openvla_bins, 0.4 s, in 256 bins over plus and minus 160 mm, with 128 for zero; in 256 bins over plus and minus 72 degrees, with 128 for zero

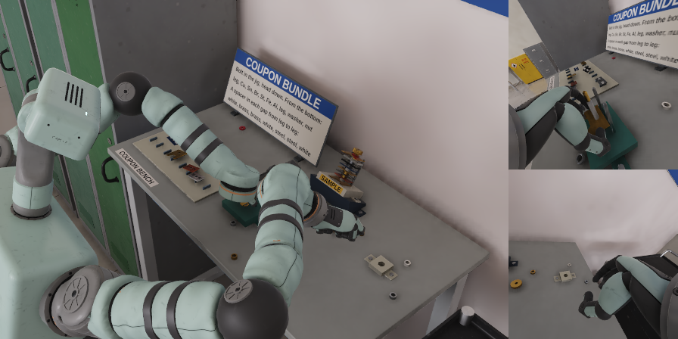R 162 126 1114, 9 51 86, 98 13 -17, 12, tips 14 22 90, 14 57 91, 5 37 62. L -21 64 1386, 34 54 77, 61 49 -62, 26, tips 14 -13 91, 13 -67 92, 5 -38 53. Base. Camera 937, 0 -79 -61

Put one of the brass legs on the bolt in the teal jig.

128 128 128 128 128 128 37 128 128 128 128 128 128 128 128 128 128 143 139 128 128 128 36 128 128 128 128 128 128 128 128 128 128 128 128
